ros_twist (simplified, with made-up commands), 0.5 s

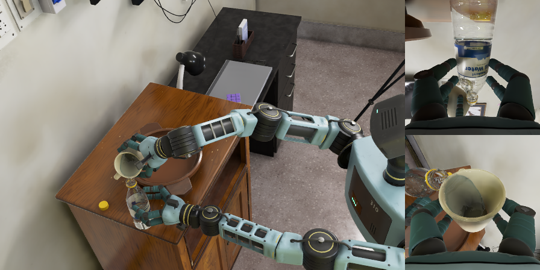R 724 -288 1182, 65 -48 -58, 29 -55 78, 68, tips 19 -42 131, 19 43 131, -19 42 131, -19 -42 131. L 732 -218 1060, 81 -59 -3, 59 81 0, 52, tips 19 34 131, 19 -34 131, -19 -35 131, -19 34 131. Camera 650 611 2122, -11 -70 -71, -96 25 -10

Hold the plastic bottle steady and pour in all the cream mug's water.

right_twist: {linear: {x: 0.002, y: 0.000, z: 0.004}, angular: {x: -0.08, y: 0.03, z: 0.04}}
right_gripper: {position: 0.054}
right_thumb: {thumb_x: 0.000, thumb_y: 0.000, thumb_z: 0.000}
right_index: {index_x: 0.000, index_y: 0.000, index_z: 0.000}
right_middle: {middle_x: 0.000, middle_y: 0.000, middle_z: 0.000}
right_ring: {ring_x: 0.000, ring_y: 0.000, ring_z: 0.000}
left_twist: {linear: {x: 0.000, y: 0.000, z: 0.000}, angular: {x: 0.00, y: 0.00, z: 0.00}}
left_gripper: {position: 0.035}
left_thumb: {thumb_x: 0.000, thumb_y: -0.006, thumb_z: -0.001}
left_index: {index_x: 0.000, index_y: 0.008, index_z: -0.002}
left_middle: {middle_x: 0.000, middle_y: 0.008, middle_z: -0.002}
left_ring: {ring_x: 0.000, ring_y: -0.010, ring_z: -0.001}
